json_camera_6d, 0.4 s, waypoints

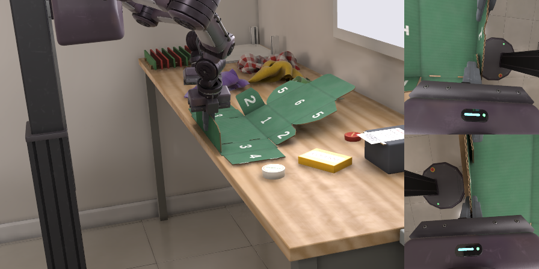R 17 -25 1808, -2 77 64, 97 -13 19, 3. L 8 -84 1917, 7 99 -7, -98 6 -20, 0. Base. Camera 585, -7 -95 -31
{"right": {"position": [0.017, -0.025, 1.808], "rotation": [-0.230, -0.628, 0.743, 0.973, -0.130, 0.192], "gripper": 0.003}, "left": {"position": [0.008, -0.084, 1.917], "rotation": [0.192, -0.083, -0.978, -0.979, 0.057, -0.197], "gripper": 0.000}, "base": [0.000, 0.000, 0.000]}

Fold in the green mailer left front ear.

{"right": {"position": [0.020, -0.023, 1.810], "rotation": [-0.233, -0.628, 0.742, 0.972, -0.127, 0.197], "gripper": 0.000}, "left": {"position": [0.009, -0.148, 1.980], "rotation": [0.168, 0.056, -0.984, -0.929, 0.344, -0.139], "gripper": 0.000}, "base": [0.000, 0.000, 0.000]}
